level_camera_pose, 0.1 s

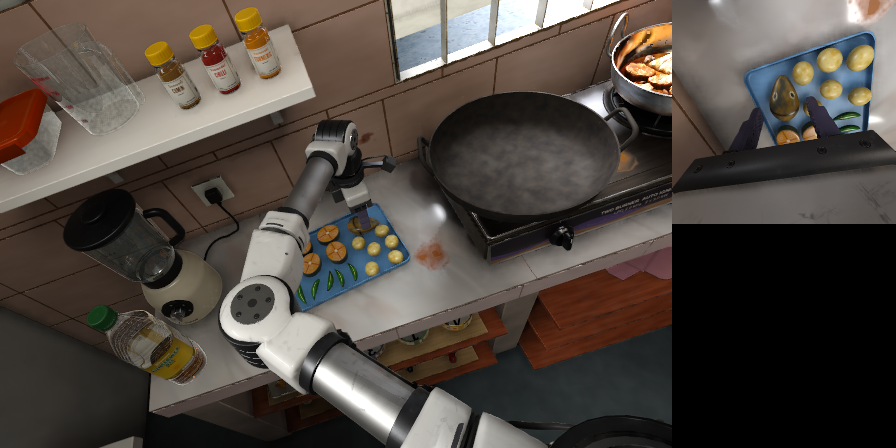R -107 672 529, 1 100 0, 30 -1 -96, 61. Base. Camera 1382, -19 78 59, 97 24 0
R473668382501600500530499404061 B500500500

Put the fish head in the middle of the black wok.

R473670382
